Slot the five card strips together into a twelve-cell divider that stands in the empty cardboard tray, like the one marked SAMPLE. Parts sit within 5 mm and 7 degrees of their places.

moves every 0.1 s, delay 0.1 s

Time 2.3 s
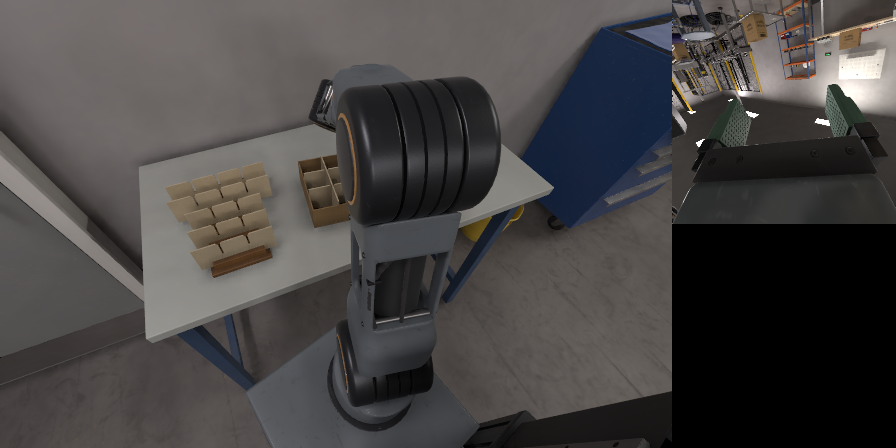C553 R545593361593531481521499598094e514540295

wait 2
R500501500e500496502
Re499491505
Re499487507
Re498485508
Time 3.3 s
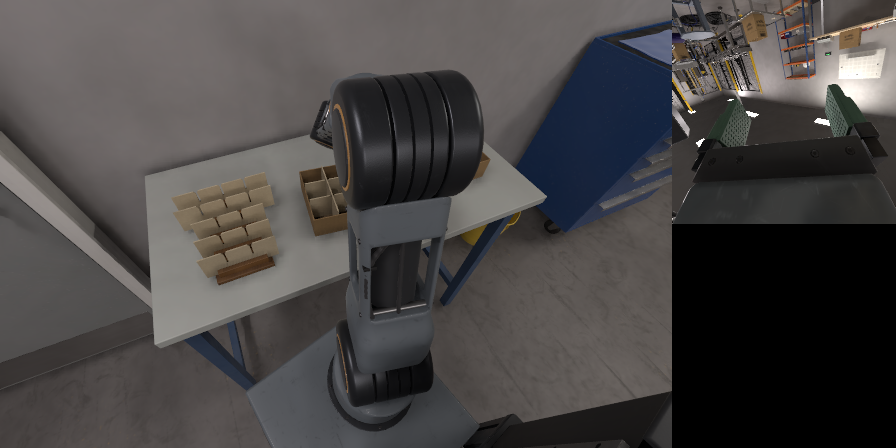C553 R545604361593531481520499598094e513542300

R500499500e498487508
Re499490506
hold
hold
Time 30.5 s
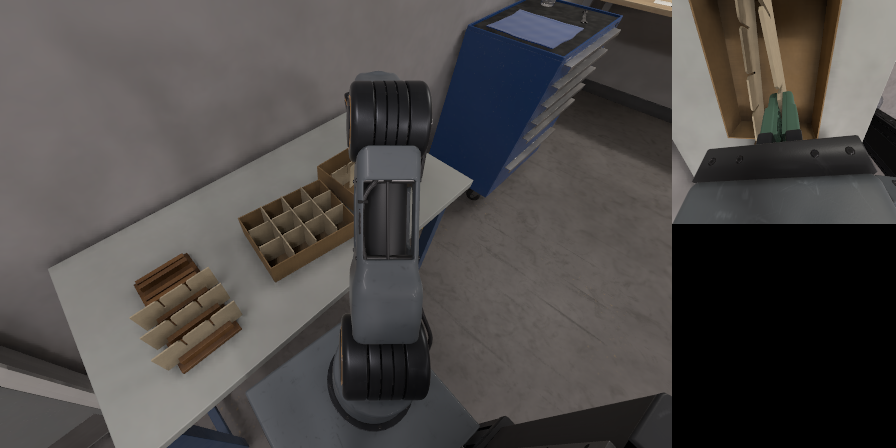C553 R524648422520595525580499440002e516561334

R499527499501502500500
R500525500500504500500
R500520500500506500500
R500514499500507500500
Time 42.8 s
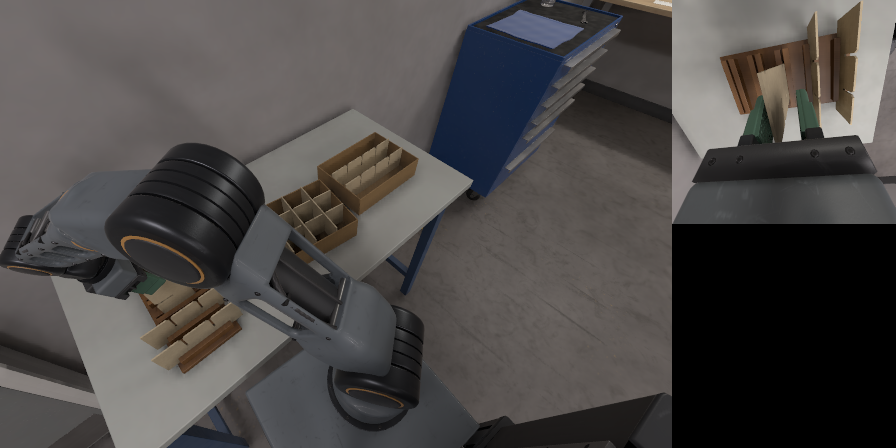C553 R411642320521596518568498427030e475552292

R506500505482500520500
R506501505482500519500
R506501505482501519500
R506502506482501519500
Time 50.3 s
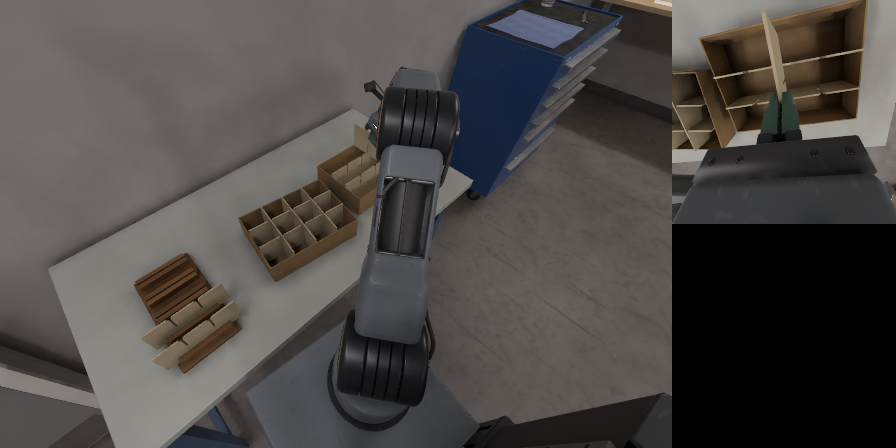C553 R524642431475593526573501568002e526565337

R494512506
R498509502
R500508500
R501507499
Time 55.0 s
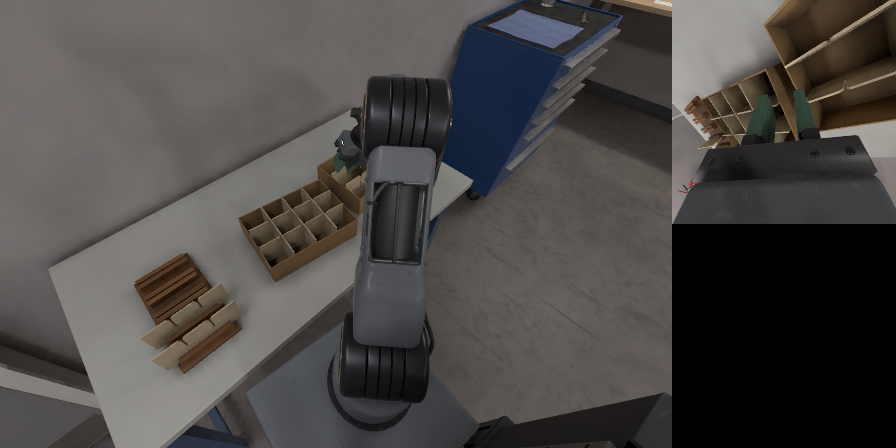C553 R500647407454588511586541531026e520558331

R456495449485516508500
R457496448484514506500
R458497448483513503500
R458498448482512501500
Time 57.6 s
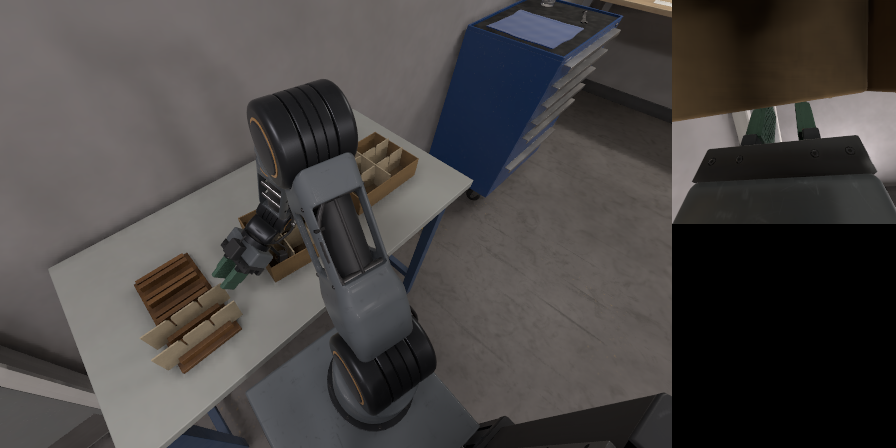C553 R438657326439553442568499427026e491555321

R488508490499500501500
R484512486
R484513486500500500474
R488511488
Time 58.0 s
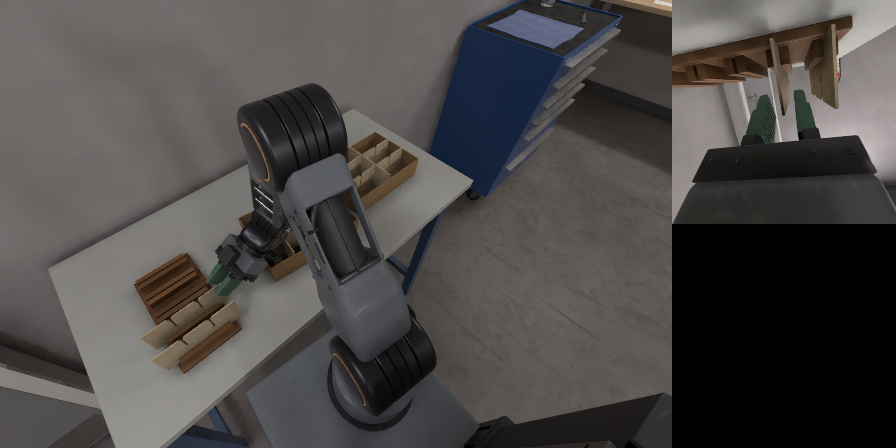C553 R434660323438552441568499427026e487557321

R492506493
R497503497
hold
hold
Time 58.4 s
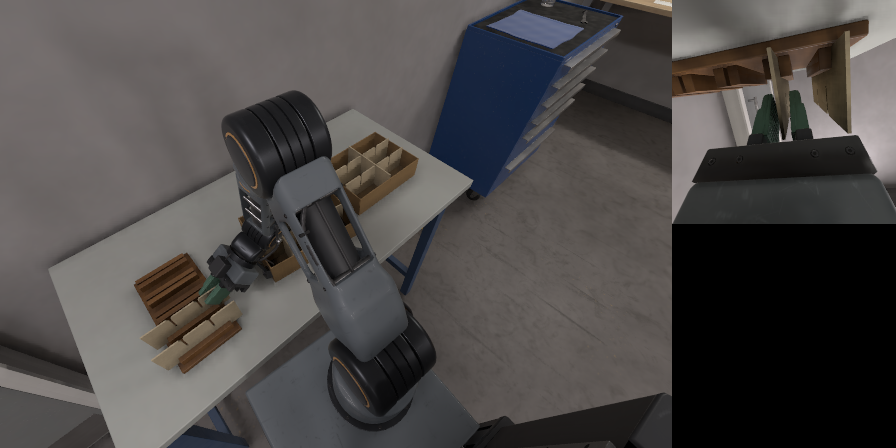C553 R430663319439553441569499427012e484559321

R500499500
hold
hold
R502493502503500496500
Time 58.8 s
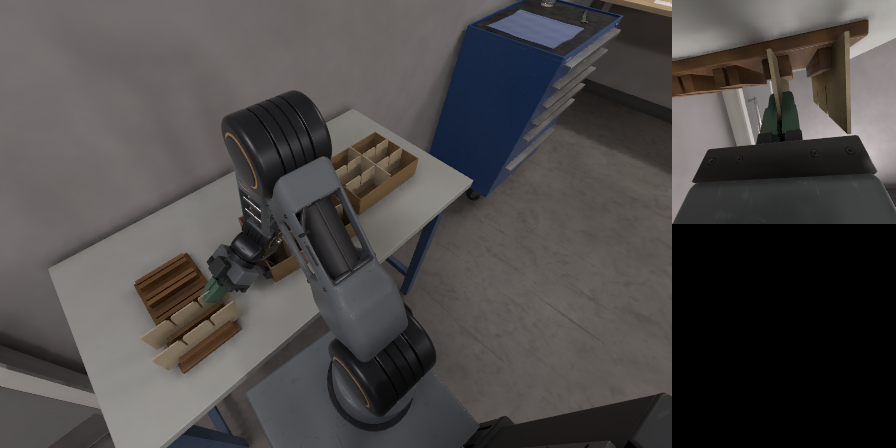C553 R430663319438553441568499427002e484559321

R503485503507500492500
R504476503512499487500
R504472504515499483500
R504471503517500482500
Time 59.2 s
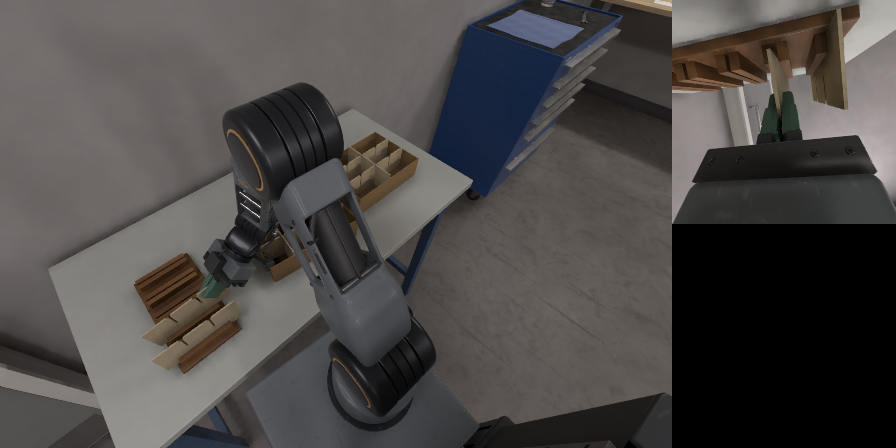C553 R431658320445564447569498427002e488552313

R502473501517500481500
R499477499517500481500
R497480497517499481500
R495482495517500481500
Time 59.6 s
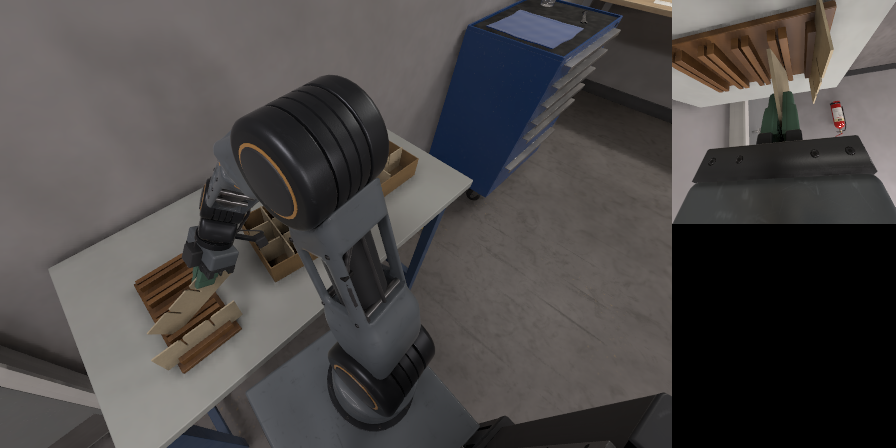C553 R432645321469590469569499427002e497543295

R494484494517500481500
R492487493517500481500
R491491492517500481500
R490494490517500480500
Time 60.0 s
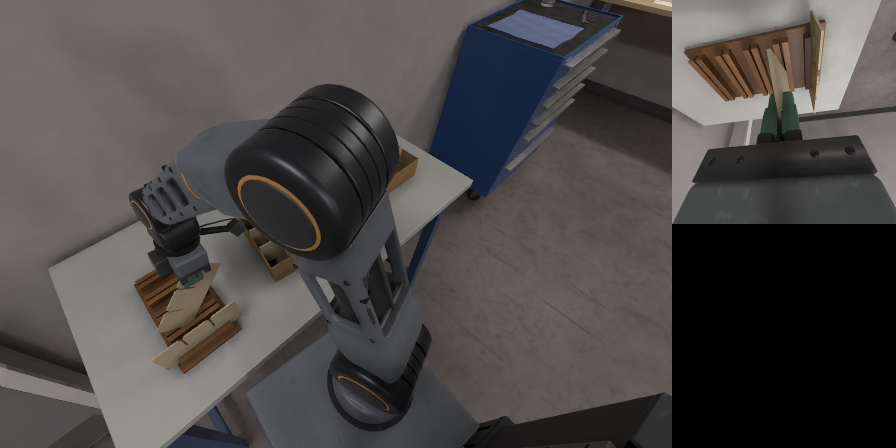C553 R429639318495600494569499427002e495543290

R488497489517500480500
R487500488517500481500
R486503487517500481500
R486506487515500483500
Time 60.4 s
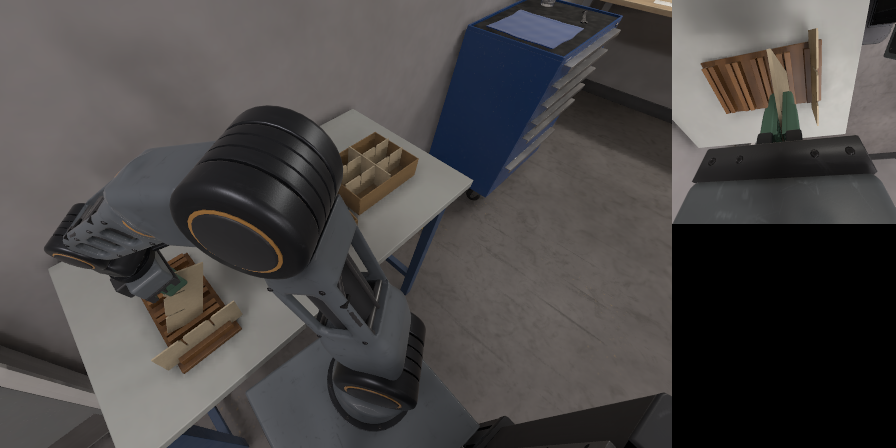C553 R424638314519597516569499427002e486545288

R487509487512500486500
R491508491508500491500
R495505495504500495500
R498502498501499498500
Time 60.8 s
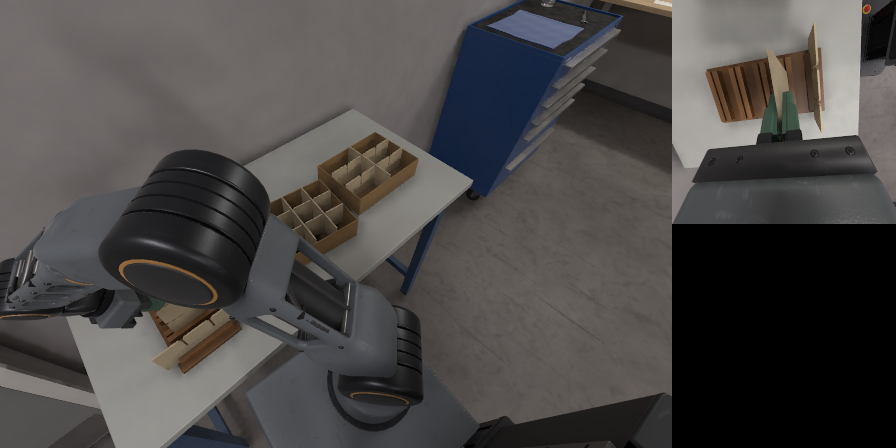C553 R419641309537586534568500427002e473552285

hold
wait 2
R501501500499500500520
hold
hold
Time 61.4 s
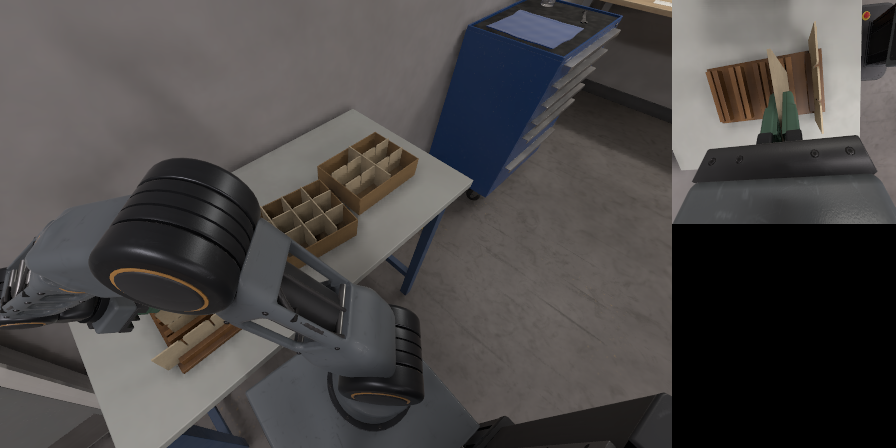C553 R418641308538585536569500428002e471553284

hold
hold
hold
hold
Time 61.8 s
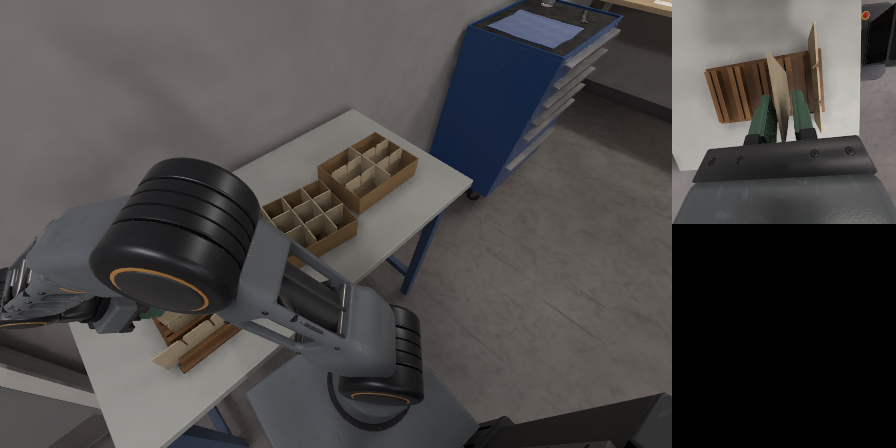C553 R418641308538585536569499428022e472553284

hold
R500500501498500502508
R502500502495500505500
R504499503491500510500
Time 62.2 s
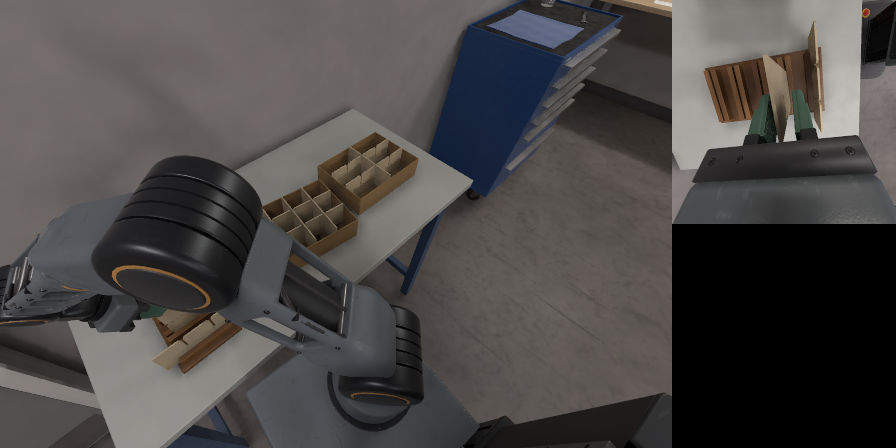C553 R419641309537587534569499428023e472553285

R505499505487500515500
R506499506484500518500
R506500506483501519500
R506500505482501519500
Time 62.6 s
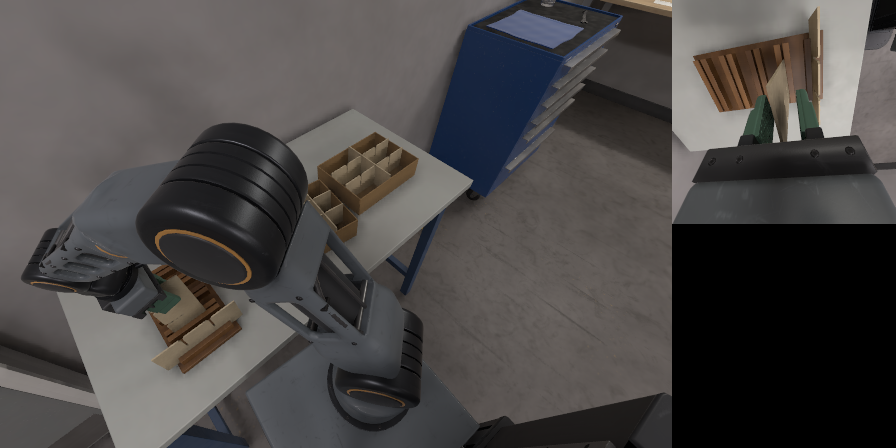C553 R421641311514598511569499427030e484546288

R506500505482500519500
R506501506482500519500
R506502506483500519500
R506502505483500519500
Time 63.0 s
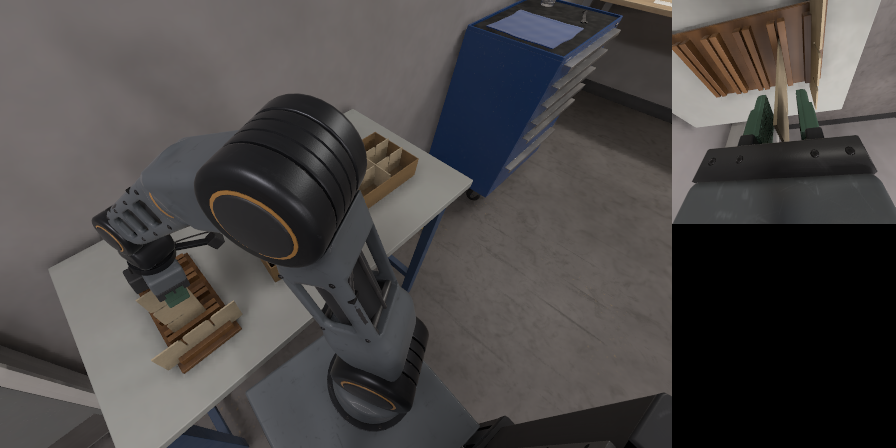C553 R423642313487598485569498427030e493543291

R506503505482500520500
R505505505482500520500
R504508505482500519500
R504510504483500519500
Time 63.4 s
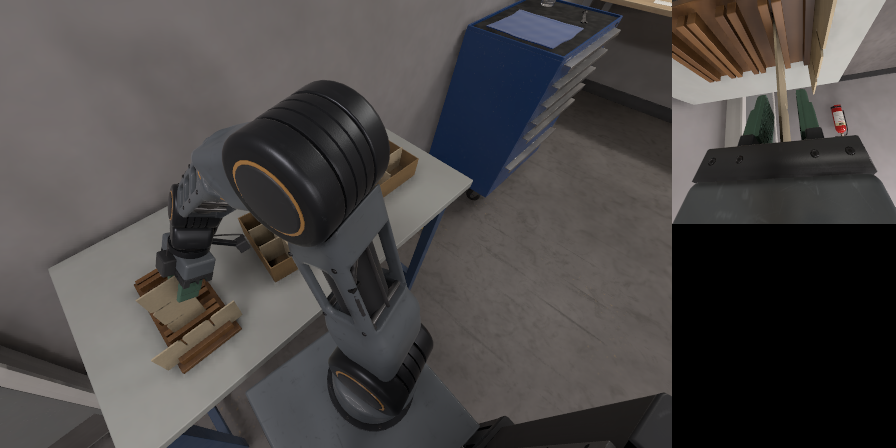C553 R426644315461583461569498427030e495544297

R504512503483500520500
R502514502483500520500
R498516500482500519500
R496517497484500517500
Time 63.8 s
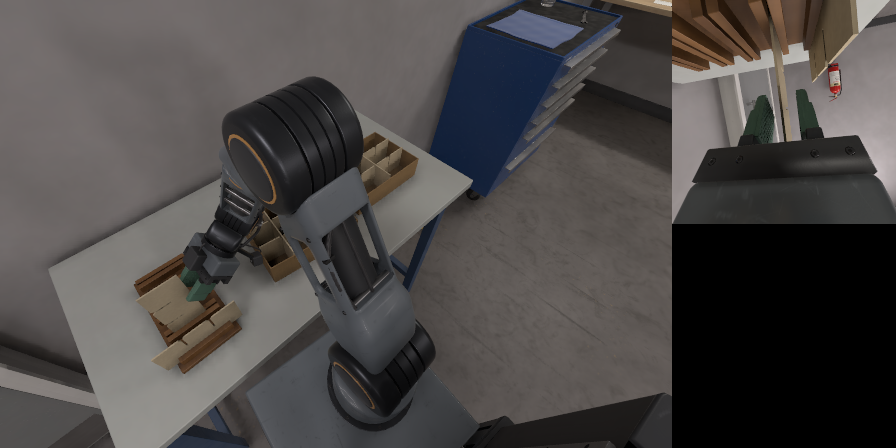C553 R427649316443560444569499427030e491548306

R494515495488500514500
R494512495492500510500
R495508496495500506500
R497504497497500503500
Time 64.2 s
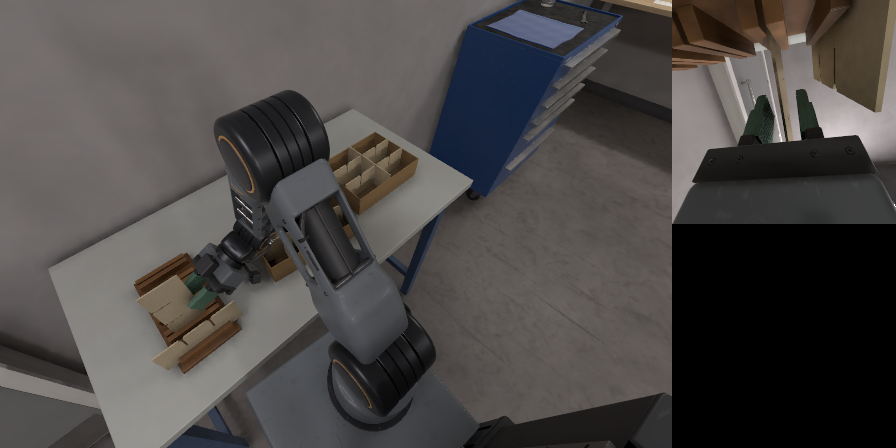C553 R424655314433538436569499428030e482558319

hold
R500501499
hold
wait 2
R499500498501501500470
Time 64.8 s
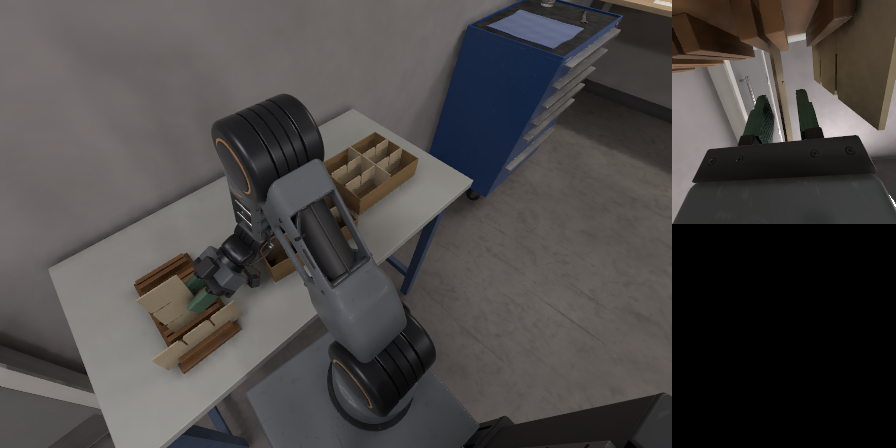C553 R424655313433537436569499428030e481559319

R497501497
R498501497
hold
hold
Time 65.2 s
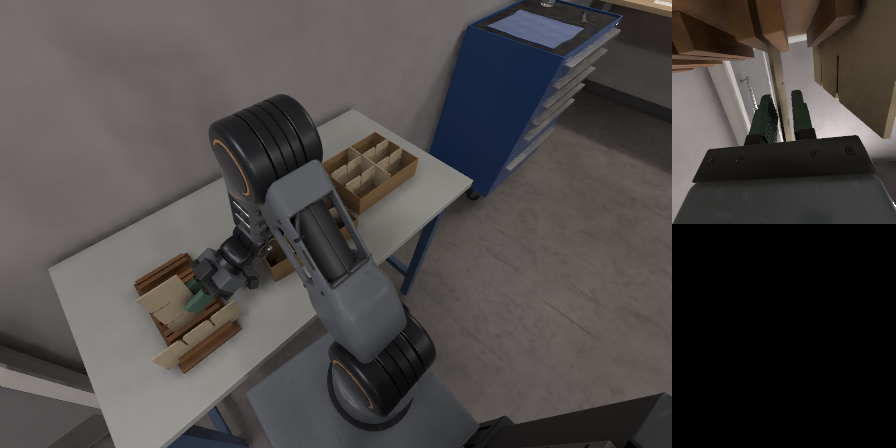C553 R423656312432537436568499427016e481559319

hold
hold
hold
hold
R500489500
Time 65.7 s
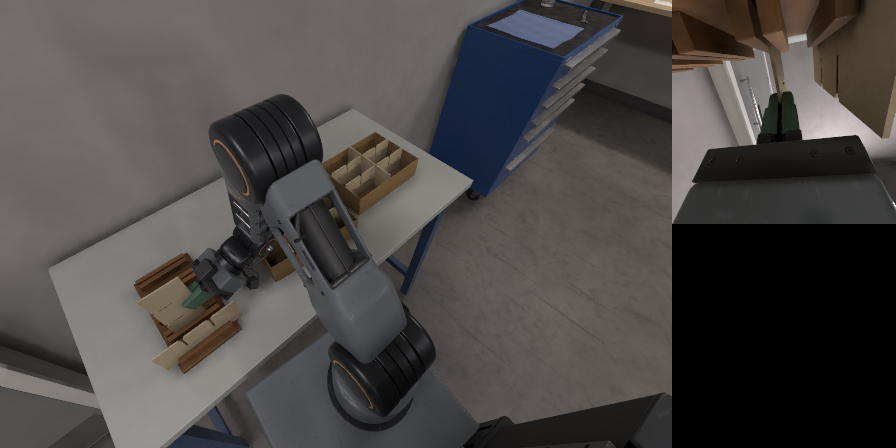C553 R423656312432537437568499427002e481559319

R501477501501500499500
R506465504505500494500
R510459509510500489500
R514459513514499485500
